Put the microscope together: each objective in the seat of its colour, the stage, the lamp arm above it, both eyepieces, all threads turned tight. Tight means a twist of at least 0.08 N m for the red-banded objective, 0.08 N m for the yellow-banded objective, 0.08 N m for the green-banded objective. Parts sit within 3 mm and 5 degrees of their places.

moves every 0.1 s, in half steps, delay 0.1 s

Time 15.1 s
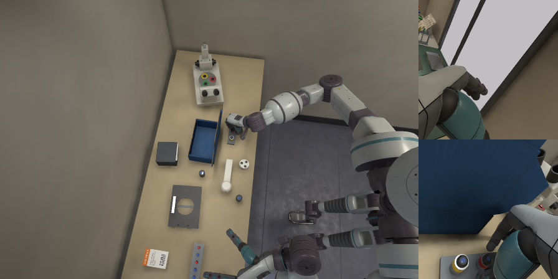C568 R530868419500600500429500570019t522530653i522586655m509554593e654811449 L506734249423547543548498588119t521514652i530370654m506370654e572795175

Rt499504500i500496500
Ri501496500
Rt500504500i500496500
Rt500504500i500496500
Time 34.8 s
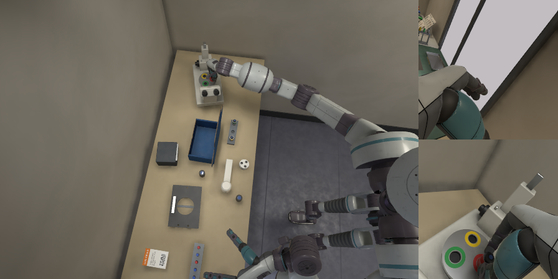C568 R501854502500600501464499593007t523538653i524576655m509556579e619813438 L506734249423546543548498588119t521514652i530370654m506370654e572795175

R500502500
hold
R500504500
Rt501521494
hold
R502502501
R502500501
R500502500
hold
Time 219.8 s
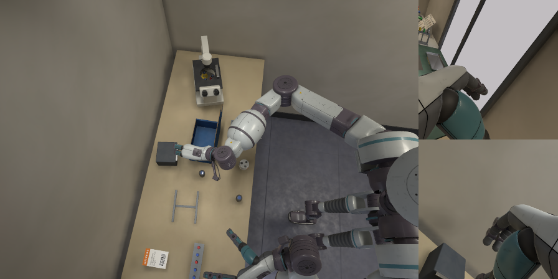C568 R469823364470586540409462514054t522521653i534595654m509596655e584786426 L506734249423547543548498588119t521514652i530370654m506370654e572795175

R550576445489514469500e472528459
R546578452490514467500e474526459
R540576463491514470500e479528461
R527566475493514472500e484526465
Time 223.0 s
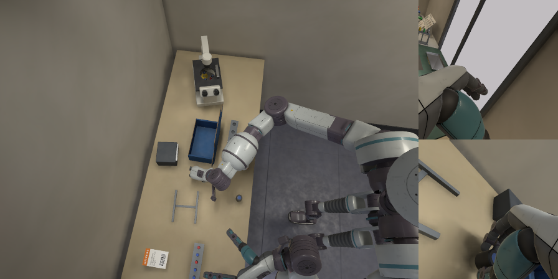C568 R484868353511594532406500533028t521531654i534579655m509581655e579802412 L506734249423546543548498588119t521514652i530370654m506370654e572795175

R500498500t501515497i499497499m499493498
R500484500t502520495i499494498m500491497
R500470500502498501500t501514497i499494498m500493498
R498460499503490505500t501513497
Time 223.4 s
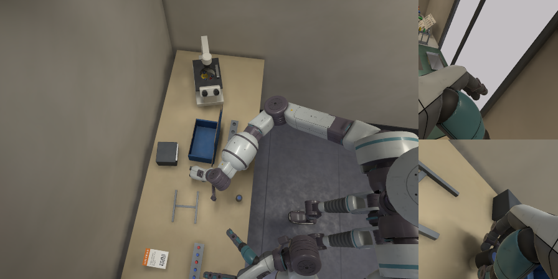C568 R484865353511594532405500533024t521535653i534580655m509580655e579801413 L506734249423546543548498588119t521514652i530370654m506370654e572795175

R496460501504482508500
R489452502505474510500t501515496i499493498m500492497
R479442506506470513500t501517496i499492498e508464532
R468432508508466513500t502519495i499491497m499491496e506458532
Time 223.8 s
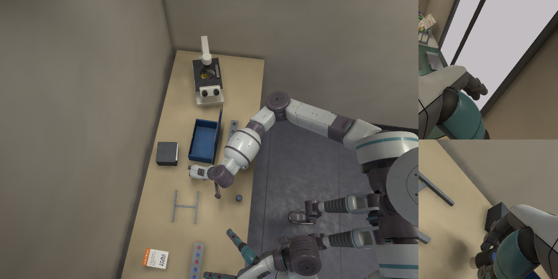C568 R481855353499593537402492516024t521535653i534580655m509580655e581796418 L506734249423546543548498588119t521514652i530370654m506370654e572795175

R458428513511466512500e505456529
R452424516514464509500e504456525
R451424519515464507500e504454525
R454426523515466505500e504454525
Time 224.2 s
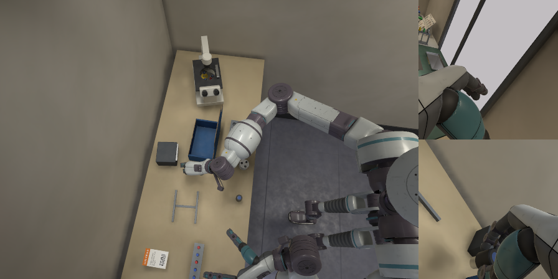C568 R471839356483589543402486490024t522535653i534580654m508579654e581787423 L506734249423546543548498588119t521514652i530370654m506370654e572795175

R459432528516466503500e508454526
R464436530516466501500e510456527
R469438534517466499500e513456525
R481450538518466496500e516458527
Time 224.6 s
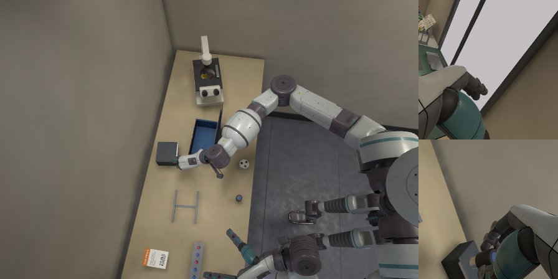C568 R463826363471583548407488465024t522535653i534580654m508579654e583778428 L506734249423547543548498588119t521514652i530370654m506370654e572795175

R486454542519466494500
R495462547520468492500
R500466551520470490500
R507468555521470488500
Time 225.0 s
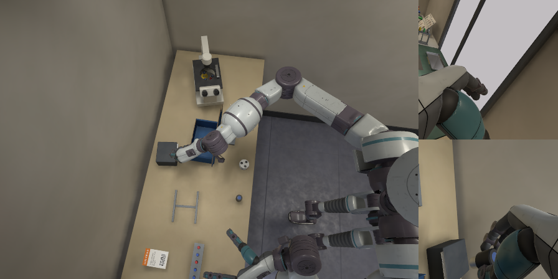C568 R461817372464577552417500444024t522535653i534580654m508579654e587769434 L506734249423546543548498588119t521514652i530370654m506370654e572795175

R514474560522472486500
R521478564522472484500
R526480568522472484500e532464530
R530482574523474482500e538464532
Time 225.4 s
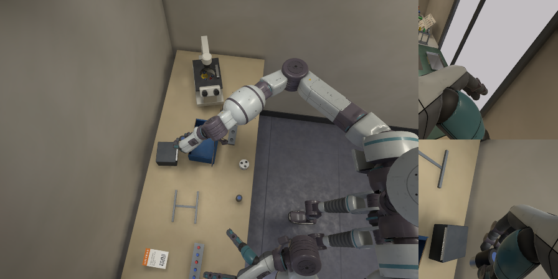C568 R465812385460572556432518429024t522535653i534580654m508579654e594763440 L506734249423546543548498588119t521514652i530370654m506370654e572795175

R536488580523476482500e542470533
R543490586522476480500
R545494591522476478500
R548492594522476478500
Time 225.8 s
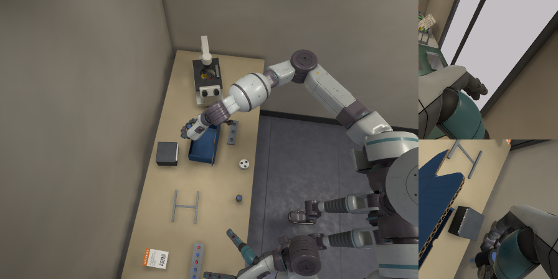C568 R473810403459568561449538423024t522535653i534580654m508579654e603758447 L506734249423546543548498588119t521514652i530370654m506370654e571795175

R551498598522478478500
R553502598524478479500t501518495e548484527
R551504598525480477500
R546508594523482476500
